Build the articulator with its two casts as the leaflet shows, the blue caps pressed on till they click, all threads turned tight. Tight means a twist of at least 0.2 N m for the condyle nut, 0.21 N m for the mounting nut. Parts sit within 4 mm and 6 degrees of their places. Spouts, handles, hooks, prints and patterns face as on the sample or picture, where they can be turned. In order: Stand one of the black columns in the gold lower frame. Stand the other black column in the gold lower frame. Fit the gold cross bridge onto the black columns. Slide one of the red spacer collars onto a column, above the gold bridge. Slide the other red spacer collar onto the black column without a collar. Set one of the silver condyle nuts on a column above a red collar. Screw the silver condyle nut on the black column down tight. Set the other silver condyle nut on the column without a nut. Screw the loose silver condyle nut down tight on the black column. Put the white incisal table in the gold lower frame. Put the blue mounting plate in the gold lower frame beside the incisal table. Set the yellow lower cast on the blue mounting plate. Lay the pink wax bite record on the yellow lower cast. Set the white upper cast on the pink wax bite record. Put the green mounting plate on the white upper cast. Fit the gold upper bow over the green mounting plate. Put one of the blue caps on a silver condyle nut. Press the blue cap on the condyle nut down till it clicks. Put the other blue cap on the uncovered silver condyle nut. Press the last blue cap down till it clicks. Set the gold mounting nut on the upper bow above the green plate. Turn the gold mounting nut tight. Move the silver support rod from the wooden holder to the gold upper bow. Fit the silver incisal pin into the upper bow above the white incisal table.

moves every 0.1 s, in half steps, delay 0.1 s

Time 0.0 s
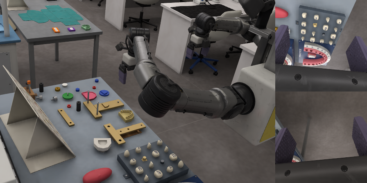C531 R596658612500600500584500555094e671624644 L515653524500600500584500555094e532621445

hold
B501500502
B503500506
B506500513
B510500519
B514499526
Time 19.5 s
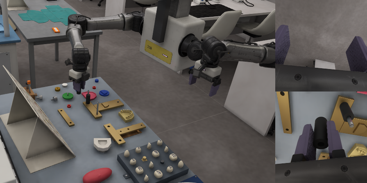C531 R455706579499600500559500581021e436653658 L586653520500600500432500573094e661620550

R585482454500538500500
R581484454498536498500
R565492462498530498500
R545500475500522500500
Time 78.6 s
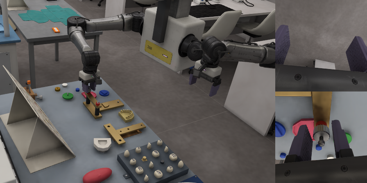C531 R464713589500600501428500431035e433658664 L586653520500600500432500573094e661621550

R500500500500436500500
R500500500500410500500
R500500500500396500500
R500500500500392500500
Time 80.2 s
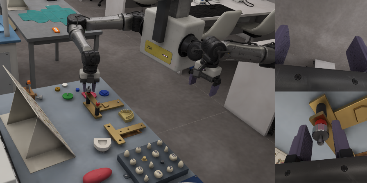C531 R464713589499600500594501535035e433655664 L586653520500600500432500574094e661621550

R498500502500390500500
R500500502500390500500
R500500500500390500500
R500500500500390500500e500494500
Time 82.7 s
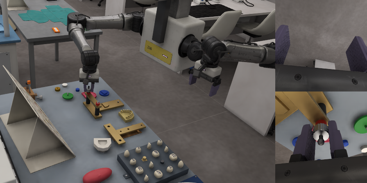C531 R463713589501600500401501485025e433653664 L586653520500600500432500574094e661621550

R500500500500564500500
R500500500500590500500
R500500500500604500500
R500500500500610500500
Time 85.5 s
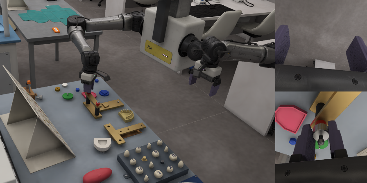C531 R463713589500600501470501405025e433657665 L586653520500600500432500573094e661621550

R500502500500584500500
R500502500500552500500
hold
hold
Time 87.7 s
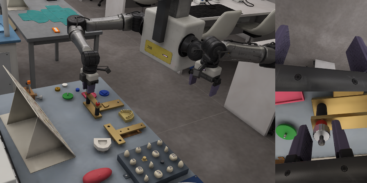C531 R463713589499600500576501435035e433657664 L586653520500600500432500574094e661621550

R500500500500390500500
R500500500500390500500
R500500500500390500500
R500500500500390500500
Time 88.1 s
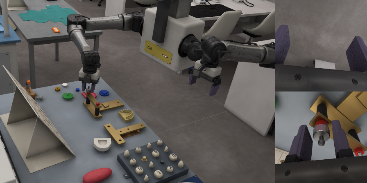C531 R463713589499600500600501497035e433655664 L586653520500600500432500574094e661621550

R500500500500392500500
R500500500500392500500
R500500500500390500500
R500500500500388500500e500494500
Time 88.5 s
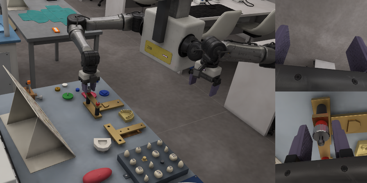C531 R463713589500600500566500575035e433655664 L586653520500600500432500574094e661621550

R500500500500390500500
R500500500500390500500
R500500500500390500500
R500500500500390500500
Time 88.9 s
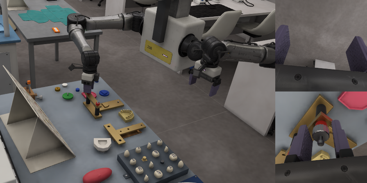C531 R463713589500600500504500600035e433654664 L586653520500600500432500574094e661621550

R500500500500390500500
R500500500500390500500e500494500
R500500500500390500500
R500500500500390500500
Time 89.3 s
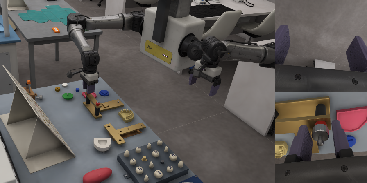C531 R463713589500600500432500573035e433654665 L586653520500600500432500574094e661621550

R500500500500390500500
R500500500500396500500
R500500500500406500500
R500500500500432500500
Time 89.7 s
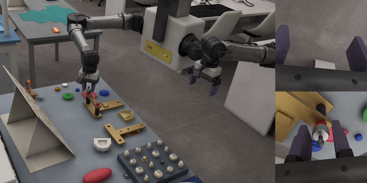C531 R463713589501600500400501507035e433654664 L586653520500600500432500574094e661621550

R500500500500466500500
hold
hold
R500500500500502500465
hold
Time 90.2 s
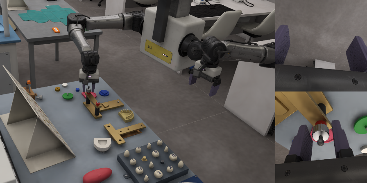C531 R463713589501600500401501484035e433654664 L586653520500600500432500574094e661621550

R500500500500500500500
hold
hold
hold
hold
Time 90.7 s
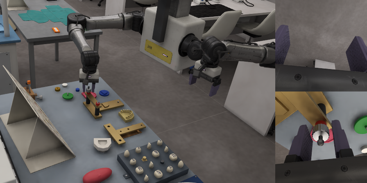C531 R463713589501600500401501484034e433654664 L586653520500600500432500574094e661621550

hold
R500500500
hold
R500500500500506500500
R500500500500532500500e500490498
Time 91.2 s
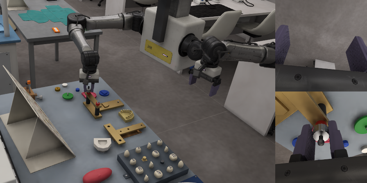C531 R463713589501600500401501485025e433654664 L586653520500600500432500574094e661621550

R500500500500564500500
R500500500500590500500
R500500500500602500500
R500500500500608500500
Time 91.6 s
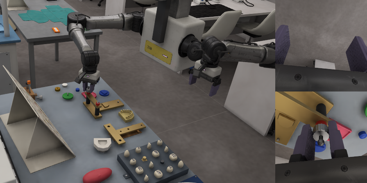C531 R463713589500600500405501532025e433653664 L586653520500600500432500574094e661621550

R500500500500610500500
R500500500500610500500
R498500500500610500500
R498500500500610500500
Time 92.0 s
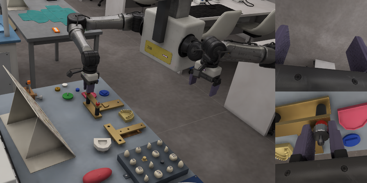C531 R464713589500600499464501593025e433654664 L586653520500600500432500574094e661621550

R498500500500610500500
R498500500500610498500e500498500
R498500500500610498500
R498500502500610500500
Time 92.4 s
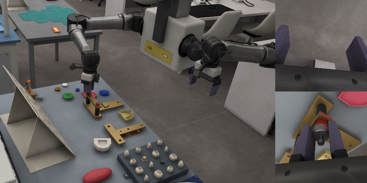C531 R464713589500600499532500595025e433654664 L586653520500600500432500574094e661621550

R498500502502610500500
R498500502502610500500
R500500502500610500500
R500500502500610500500
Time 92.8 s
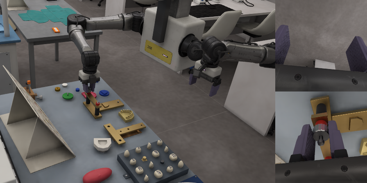C531 R463713589500600500589500545025e433655665 L586653520500600500432500574094e661621550

R500500502500610500500
R500500502502610500500e500498500
R500500502502610500500
R500500502500610500500
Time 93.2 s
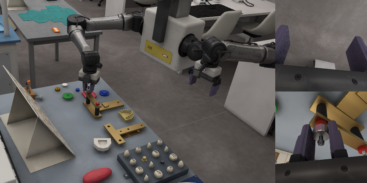C531 R463713589499600500595501469025e433656665 L586653520500600500432500574094e661621550

R500500502500610500500
R500500500500610500500
R500500500500610498500e500500500
R502500500500610498500
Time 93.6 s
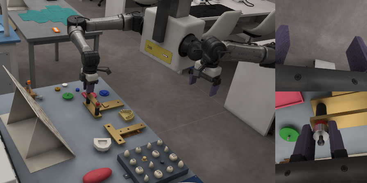C531 R463713589499600500546501411025e433657665 L586653520500600500432500574094e661621550

R502500500500610500500
R502500500500610500500
R502500500500608500500
R502500500500600500500
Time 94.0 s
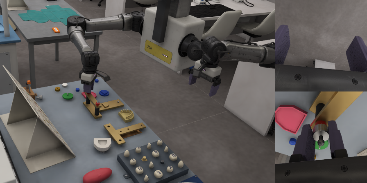C531 R463713590500600501470500405025e433658665 L586653520500600500432500574094e661621550

R502500500500584500500
R502500500500552500500
hold
hold
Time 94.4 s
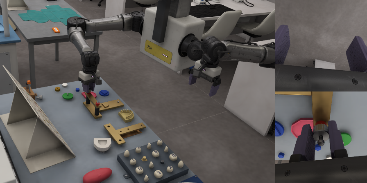C531 R463713590500600501428500431025e433659665 L586653520500600500432500574094e661621550

hold
R500500498500500500510
hold
hold
hold
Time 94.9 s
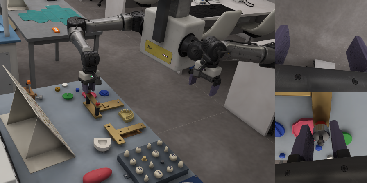C531 R463713589500600501428500431034e433659665 L586653520500600500432500574094e661621550

hold
R500500502
R500500502500482500500
R500500500500450500500
R500500500500422500500e500490498
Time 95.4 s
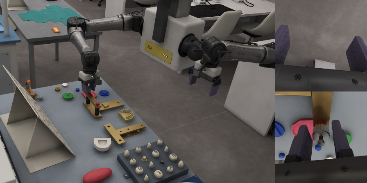C531 R463713590500600501431500428035e433659665 L586653520500600500432500574094e661621550

R500500500500402500500
R500500500500394500500
R500500500500390500500
R500500500500390500500
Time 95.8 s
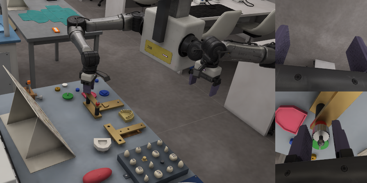C531 R463713590500600501488501401035e433658665 L586653520500600500432500574094e661621550

R500500500500390500500
R500500500500390500500
R500500500500390500500e500488498
R500500500500390500500
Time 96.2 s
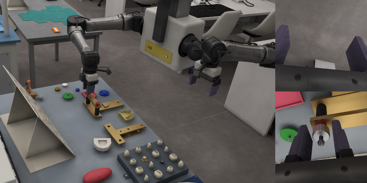C531 R463713589499600500561501421035e433657665 L586653520500600500432500574094e661621550

R500500500500390500500
R500500500500390500500
R500500500500390500500
R500500500500390500500
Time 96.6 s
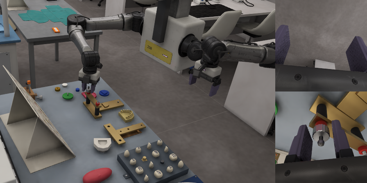C531 R463713589499600500599501487035e433656664 L586653520500600500432500574094e661621550

R500500500500390500500
R500500500500390500500
R500500500500390500500e500494500
R500500500500390500500
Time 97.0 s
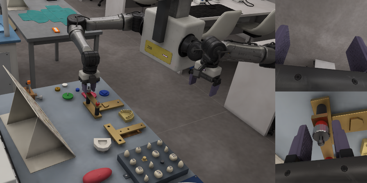C531 R463713589499600500579501561035e433655665 L586653520500600500432500574094e661621550

R500500500500390500500
R500500500500390500500
R500500500500392500500
R500498500500390500500
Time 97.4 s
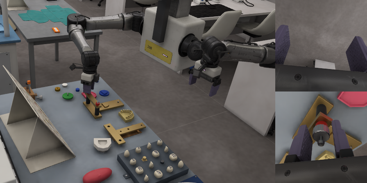C531 R463713590500600500513500599035e433655665 L586653520500600500432500574094e661621550

R500500500500390500500e500494500
R500500500500390500500
R500500498500390500500
R500500500500390500500
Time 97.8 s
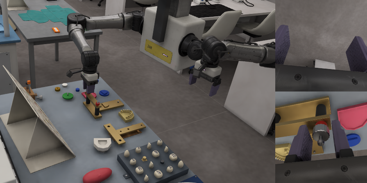C531 R463713590500600500440501580035e433654665 L586653520500600500432500574094e661620550

R500500500500390500500
R500500500500396500500
R500500500500406500500
R500500500500432500500
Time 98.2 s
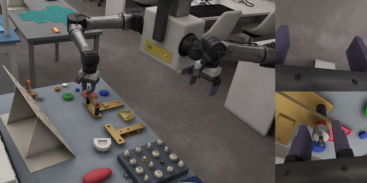C531 R463713589501600500401501516035e433654664 L586653520500600500432500574094e661620550

R500500500500466500500
hold
hold
R500500500500500500465
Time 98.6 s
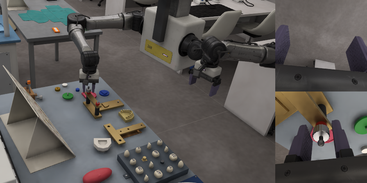C531 R463713589501600500401501484035e433654664 L586653520500600500432500574094e661620550

hold
hold
hold
hold
hold
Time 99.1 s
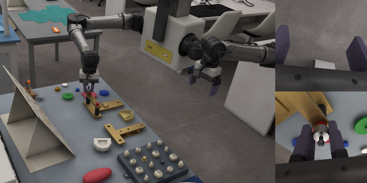C531 R463713589501600500401501484025e433654664 L586653520500600500432500574094e661620550

R500500500500506500500
R500500500500534500500e500492498
R500500500500564500500
R500500500500590500500
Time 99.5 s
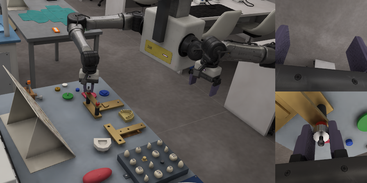C531 R463713589501600500400501507025e433653664 L586653520500600500432500574094e661621550

R500500500500602500500
R500500500500608500500
R500500500502610500500
R500500500502610500500
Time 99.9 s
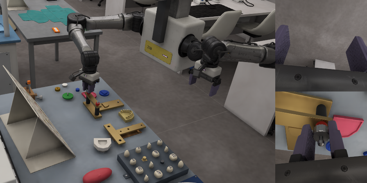C531 R463713589501600500425501566025e433654664 L586653520500600500432500574094e661621550

R500500500500610500500
R502500500500610500500
R502500500500610500500e500496500
R502500500500610500500
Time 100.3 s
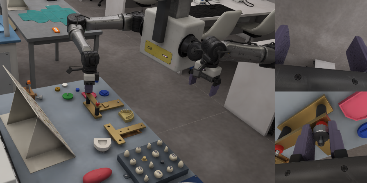C531 R463713589500600499503501600025e433654665 L586653520500600500432500574094e661621550

R502500500500610500500
R502500500500610500500
R500500500500610500500
R500500498500610500500
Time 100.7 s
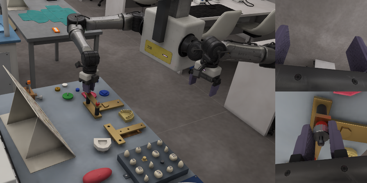C531 R463713590500600499565501576025e433655665 L586653520500600500432500574094e661621550

R500500498500610498500
R500500498500610498500e500500500
R500500498500612498500
R500500498500610500500
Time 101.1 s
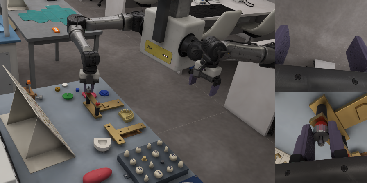C531 R463714590499600500600501508025e433656665 L586653520500600500432500574094e661621550

R500500498500610500500
R500500498500610498500
R500500498500610498500
R500500498500610500500e500500500
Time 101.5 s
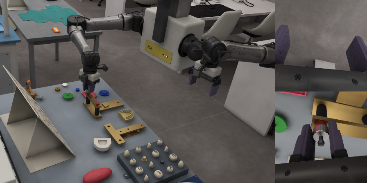C531 R463714590499600500576501435025e433657664 L586653520500600500432500574094e661621550

R500500498500610500500
R500500500500610500500
R500500500500610500500
R500500500500612500500
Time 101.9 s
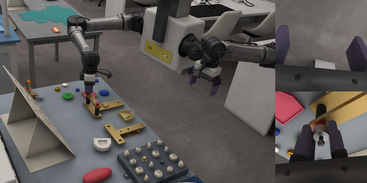C531 R463714589500600501509501400025e433657664 L586653520500600500432500574094e661621550

R500500500500610500500
R500500500500598500500e500500500
R500500500500582500500
R500500500500552500500
